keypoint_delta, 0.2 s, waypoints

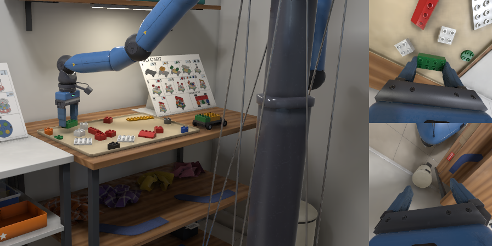R 457 372 1887, 0 100 0, -100 0 -1, 94. L -439 442 1685, 0 100 0, -39 0 -92, 62. Base. Camera 487, 1 25 97, 100 -4 0

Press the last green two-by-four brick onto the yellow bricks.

R500500500 L512483505502499510499499490 B500500500
